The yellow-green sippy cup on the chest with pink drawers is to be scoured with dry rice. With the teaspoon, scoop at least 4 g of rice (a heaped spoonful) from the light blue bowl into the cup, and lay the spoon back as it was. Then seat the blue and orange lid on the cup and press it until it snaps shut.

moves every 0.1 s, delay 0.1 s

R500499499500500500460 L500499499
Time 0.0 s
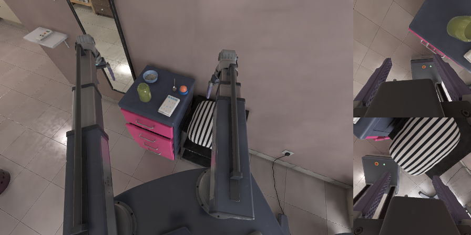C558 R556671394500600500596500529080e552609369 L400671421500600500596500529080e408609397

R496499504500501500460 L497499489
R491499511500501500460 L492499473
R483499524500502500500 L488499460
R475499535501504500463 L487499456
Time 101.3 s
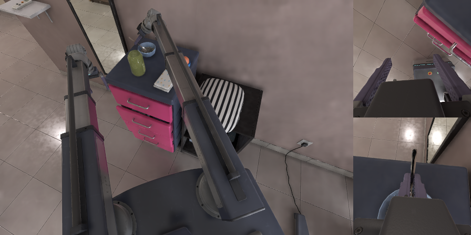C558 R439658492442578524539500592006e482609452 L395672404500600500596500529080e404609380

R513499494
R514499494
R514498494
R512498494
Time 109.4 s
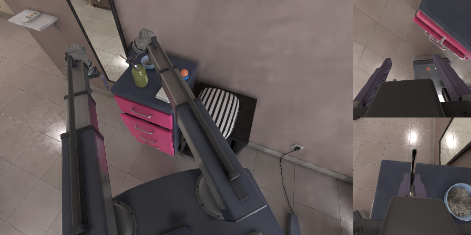C558 R431657447440576525539500592006e478609408 L396672404500600500596500529080e404609380

hold
R501493499502500503500
R501487499504500507500
R502480499505500511500
R502476499506500513500
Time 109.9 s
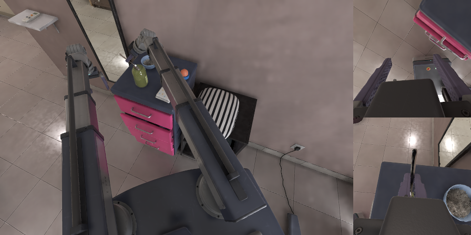C558 R432655447437573527539500592006e480609407 L396672404500600500596500529080e404609380

R503473499506500514500
R504471498506500515500
R505469497506500515500
R507468496506500515500
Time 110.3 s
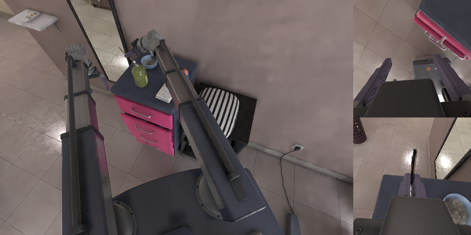C558 R432645447425557532539500592006e488609403 L396671404500600500596500529080e404609381

R508466496507500515500
R509465496507500516500
R509467496506500515500
R508472496505500512500
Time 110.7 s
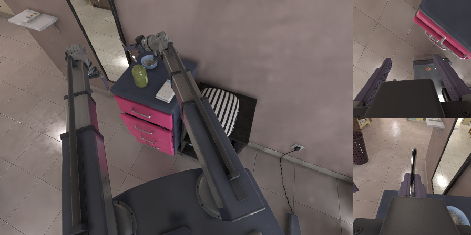C558 R435632446415537537539499592006e496609399 L396671404500600500596500529080e404609381

R505482497503500507500
hold
R501497499500500501500
hold
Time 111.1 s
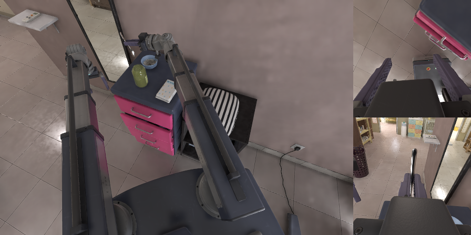C558 R438625445411525538539500592006e500609397 L395671404500600500596500529080e404609381

hold
hold
hold
R499502506500502498500
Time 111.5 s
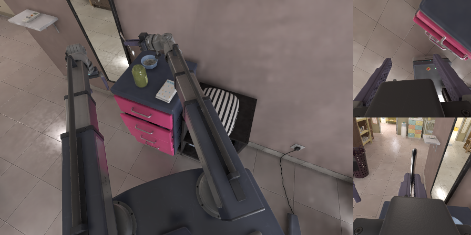C558 R438625445411525538539500592006e500609397 L395671404500600500596500529080e404609381

R499506515499504497500
R498512526497507494500
R499516535496510493500
R500519542495512491500
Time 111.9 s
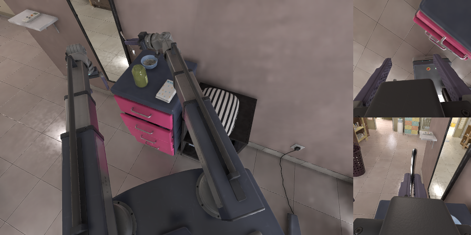C558 R437627450414530542544500590006e498609400 L395671404500600500596500529080e404609381

R501521544495513490500
R502521543494514490500
R503521541493514491500
R505520538493514491500
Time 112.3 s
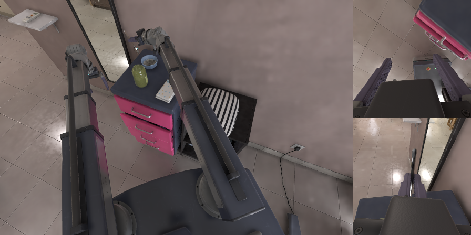C558 R438636468427543553559500581006e491609411 L396672404500600500596500529080e404609380

R506520536493513491500
R506519534492513492500
R506519532492514492500
R507518530491514493500
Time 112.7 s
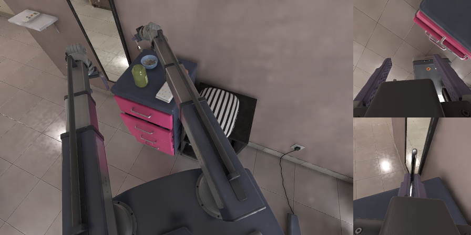C558 R440644483444557560573500568006e483609422 L396672404500600500596500529080e404609380

R507517527491514493500
R507515524491513494500
R505513520492512495500
R504510514494509496500
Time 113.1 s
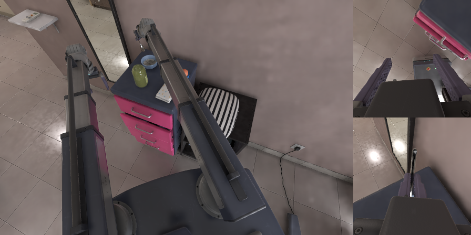C558 R442652495461569562585500553006e475609433 L396672404500600500596500529080e404609380

R503506508496506497500
R502502503
hold
R501499499500500500500
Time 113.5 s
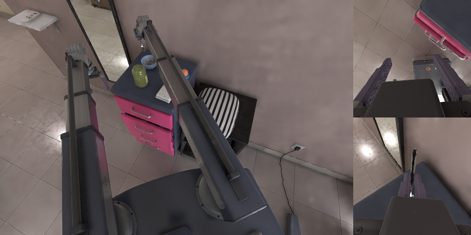C558 R443655500470574560589500545006e471609439 L396672404500600500596500529080e404609380

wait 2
R500498499
hold
R500502498e500504500 L500503499e500504500
R501510498e500512500 L500510499e500512500
R501519499e500519501 L500519499e500519500
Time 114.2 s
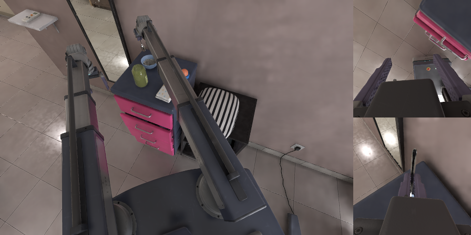C558 R443655500470574560589500545006e471608439 L395672404500600500596500529080e404608381

R500526500e499523503 L501526499e500523500
R500530500e498524505 L501530499e500524500
R500528499e499524503 L501529499e500524500
R501526499e500523501 L500528500e500523501
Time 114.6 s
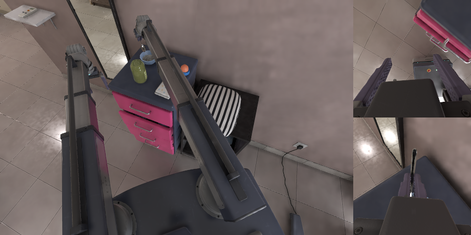C558 R443656500471576559589500545006e471607439 L396672404500600500596500529080e404607380

R501525498e500524500 L500528499e500524501
R501525499e500523501 L500529499e500523500
R500523499e501524499 L500526499e500524500
R500517499e501521498 L500520499e500521500
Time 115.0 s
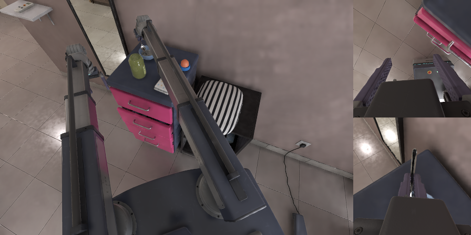C558 R444656500471575559589500545006e471607439 L395672404500600500596500529080e404607380

hold
L501501499
hold
hold
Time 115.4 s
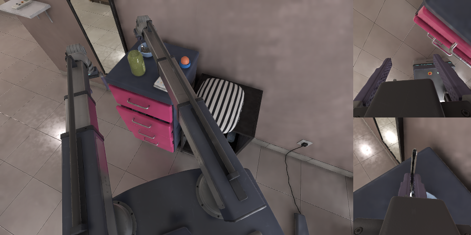C558 R443655500470574560589500545006e471609439 L395672404500600500596500529080e404609380

hold
hold
R501501498498500499500
R502504496496500499500
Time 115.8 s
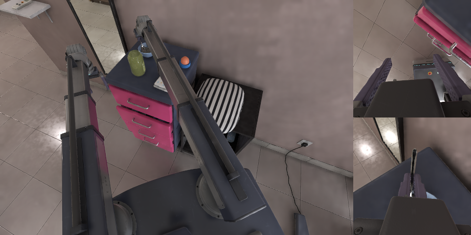C558 R443656500470574560589500545006e471609439 L396672404500600500596500529080e404609380

R503505494496500498500
R505504492497500498500
R505502490498500499500
R505500489
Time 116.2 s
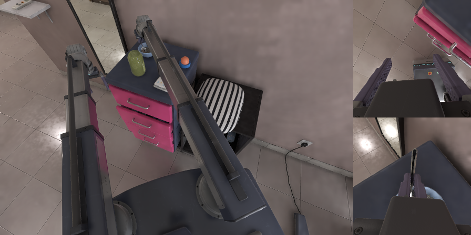C558 R445658497472578556589500545006e471609439 L396672404500600500596500529080e404609380

R506499489
R506498489
R505498490
R504498491
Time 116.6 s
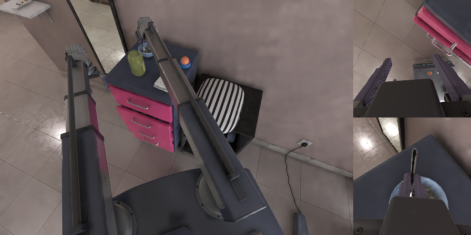C558 R447658493472578556589500545006e473609435 L396672404500600500596500529080e404609380

R504497492501500500500
R504495492502500501500
R504493492503500502500
R504493493504500502500
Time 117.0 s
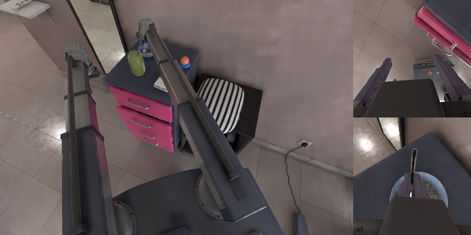C558 R448657490471577557589500545006e475609431 L396672404500600500596500529080e404609380

R503493495
R501495497502500501500
R499497501
R498499504
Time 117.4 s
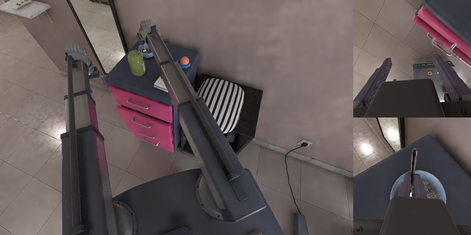C558 R449655489470574560589500545006e477609428 L396672404500600500596500529080e404609381

R496501506498500499500
R496503507497500498500
R496503507
R498502505498500499500
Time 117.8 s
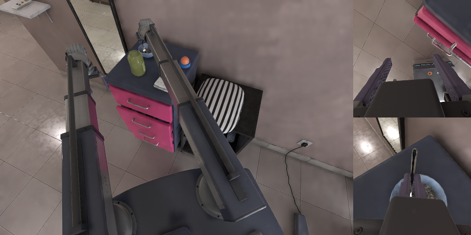C558 R447657492471576558589500545006e475609431 L396672404500600500596500529080e404609381

R499501502
hold
hold
hold
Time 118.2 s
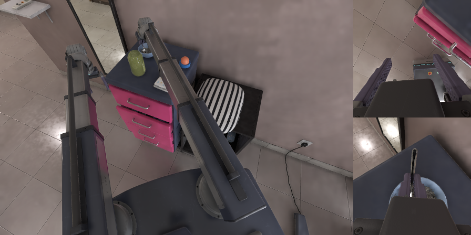C558 R447657493472577557589500545006e474609434 L396672404500600500596500529080e404609380

hold
hold
R500496500 L500496499
R500490500e500492500 L500491499e500492500
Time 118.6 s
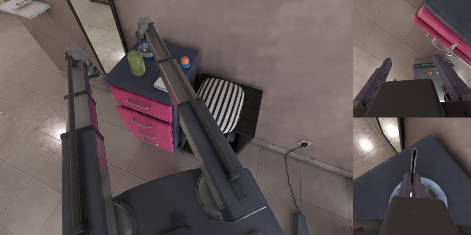C558 R447657493472577557589500545006e474609434 L396672404500600500596500529080e404609380

R501483499e500485500 L500483499e500485500
R501476498e501480499 L501476499e500480500
R501471499e502477498 L501470499e500477500
R500467499e502476497 L501467499e500476500
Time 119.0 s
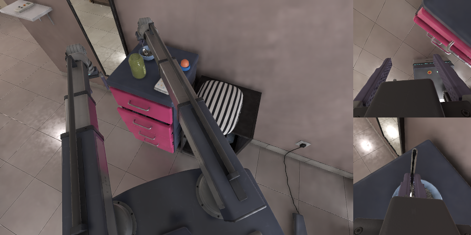C558 R447657493471577557589500545006e474610433 L396672404500600500596500529080e404610380

R500469499e502477497 L500468499e500477500
R500471499e501477499 L500469499e500477500
R500472499e500477500 L500468499e500477500
R500471499e501476500 L500468500e500476500
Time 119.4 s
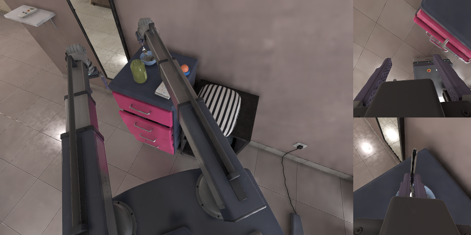C558 R447656493471576558589500545006e474610433 L395672404500600500596500529080e404610380

R501471499e501476499 L500468499e500476500
R501472499e500477500 L501469499e500477500
R501471499e501476500 L501468499e500476500
R500471499e500476500 L501468499e500476500
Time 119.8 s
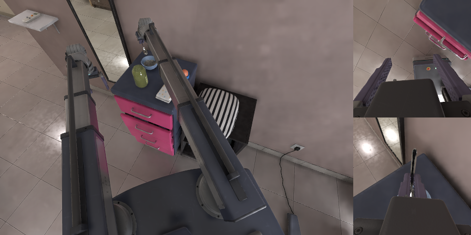C558 R447657493471576558589500545006e474610433 L395672404500600500596500529080e404610380

R500474499e499476501 L500471499e500476500
R500480499e498478504 L500477499e500478500
R500488499e499487503 L500486499e500487500
hold
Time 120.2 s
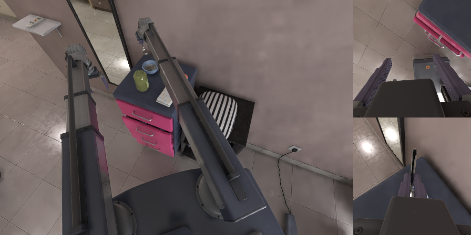C558 R447657493472577557589500545006e474609433 L395671404500600500596500529080e404609381

hold
hold
hold
R501499499499500500500
R500504500496500498500
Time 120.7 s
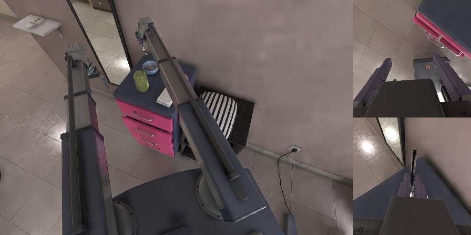C558 R447657493472577557589500545006e474609434 L395672404500600500596500529080e404609380

R500508501493500496500
R497512498490500495500
R496514491488500494500
R494513482488500494500
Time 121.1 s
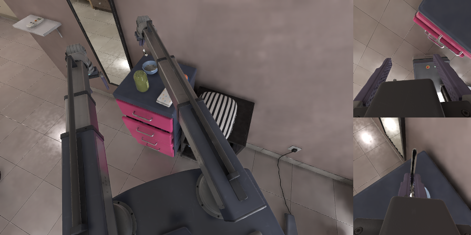C558 R446661493475583550589500545006e471609438 L395672404500600500596500529080e404609380

R494511473489500494500
R493508463491500495500
R491505455493500496500
R491501451
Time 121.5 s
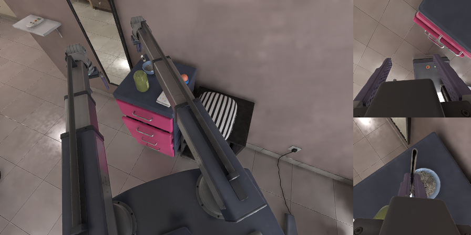C558 R443666481482592536589500545006e465609437 L395672404500600500596500529080e404609380

R492499451
R493498457
R494498465
R495498474
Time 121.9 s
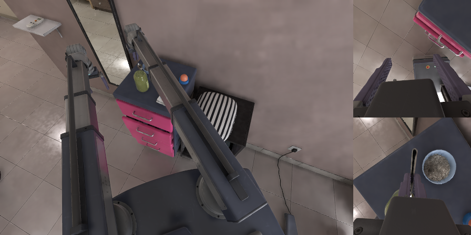C558 R439667463483592534589500545006e461609421 L395671404500600500596500529080e404609381

R498498483500500501500
R499494490504500503500
R500489495509500505500
R501483496513500507500
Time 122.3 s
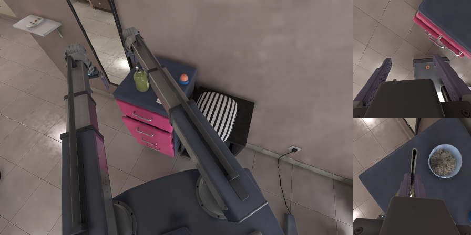C558 R438666457481591538589500545006e461609412 L395672404500600500596500529080e404609380

R502479496515500508500
R503478496515500507500
R503481497512500506500
R501487498507500504500
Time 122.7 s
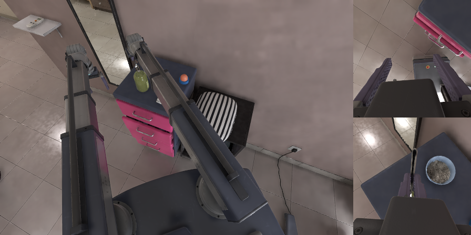C558 R439658455473579555589500545006e467609400 L395671404500600500596500529080e404609381

hold
hold
hold
hold
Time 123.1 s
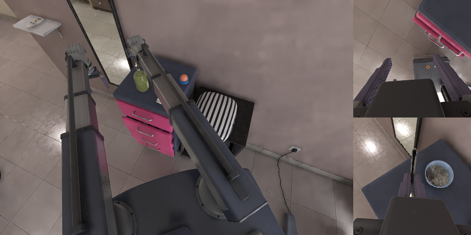C558 R439657455471576558589500545006e469609397 L395672404500600500596500529080e404609380

hold
R501500499 L501500500
R501505499e500506500 L501505500e500506500
R501514499e500515500 L500514499e500515500
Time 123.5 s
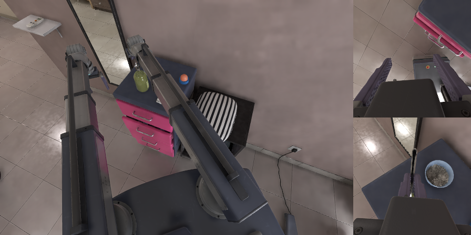C558 R439657455471576558589500545006e469608397 L396671404500600500596500529080e404608381

R500521499e499522500 L500522499e500522500
R500524500e499524500 L500524499e500524500
R500520500e500522500 L501521500e500522500
R501513499e500514500 L501513499e500514500
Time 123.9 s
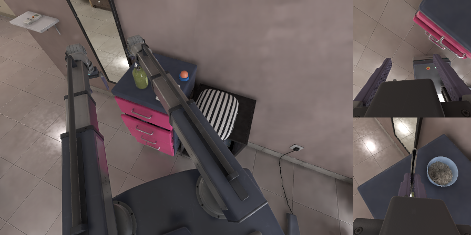C558 R439657455471576558589500545006e469607397 L395672404500600500596500529080e404607381

hold
hold
hold
hold
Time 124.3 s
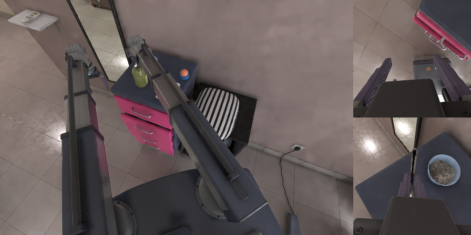C558 R439657455471576558589500545006e469609397 L396671404500600500596500529080e404609381

L500499500
R500498499501500500500
R501493499504500501500
R501488499507500503500
R501482498510499505500
R501477498512499507500
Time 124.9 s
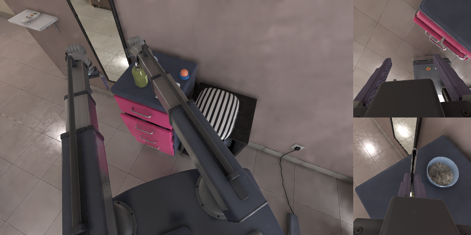C558 R439655455470573561589500545006e470609395 L395672404500600500596500529080e404609381

R502473497514500507500
R502471496515500507500
R502469495515500508500
R503468494515500508500
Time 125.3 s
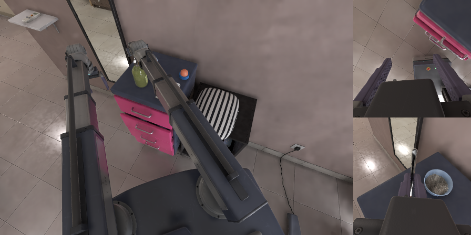C558 R439645454463558573589499545006e474609386 L395671404500600500596500529080e404609381

R505466492515500508500
R505465490515500508500
R505467490514500508500
R504471492512500506500
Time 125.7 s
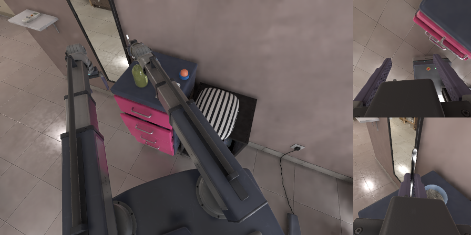C558 R441632451458538583589500545006e479609377 L395671404500600500596500529080e404609381

R503481495508500504500
hold
R501497499
hold
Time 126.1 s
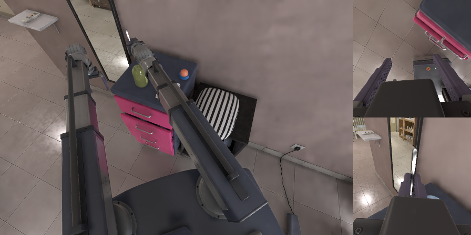C558 R442625449456525586589500545006e481609373 L395671404500600500596500529080e404609381

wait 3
R500499500
hold
hold
R501499499
hold
hold
R500505509498499499500
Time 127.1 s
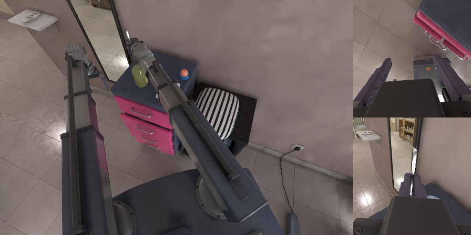C558 R442625449456525586589500545006e481609373 L395671404500600500596500529080e404609381

R499511519495498497500
R497520534491497495500
R497528545488496493500
R498533553485495492500
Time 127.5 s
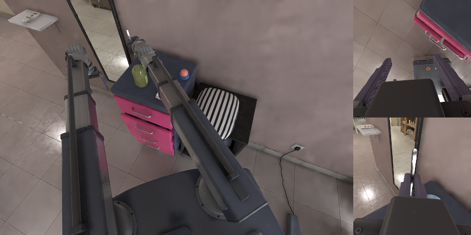C558 R441629457455533583588500547006e480609382 L395671404500600500596500529080e404609381

R500535556484495491500
R502534555484495490500
R504533553484495489500
R505529548485495490500
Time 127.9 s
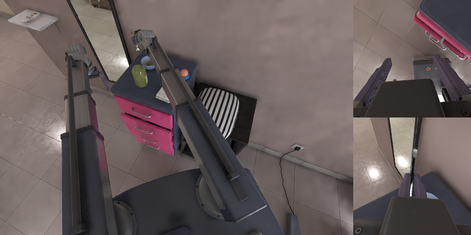C558 R441643479455555571585500553006e479609411 L395672404500600500596500529080e404609381

R507525543487495491500
R506518532490496493500
R505511521493498495500
R503505510497499497500
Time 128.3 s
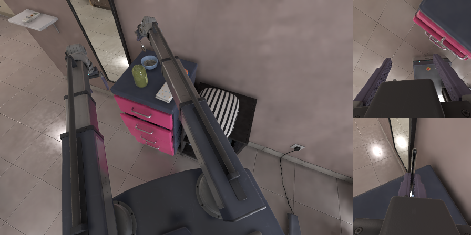C558 R443654497459572556581500559006e478609438 L395672404500600500596500529080e404609380

hold
hold
hold
hold
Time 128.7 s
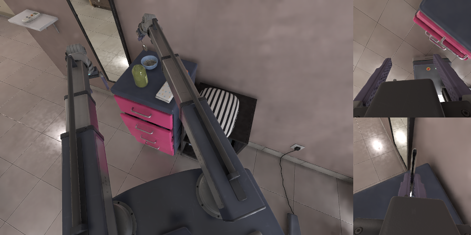C558 R444656500460575553580500560006e477609442 L395672404500600500596500529080e404609381

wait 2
R500503499e500504500 L500503499e500504500
R501510499e500512500 L500510499e500512500
R501519499e500519500 L501519499e500519500
R501525499e499523502 L501525499e500523500
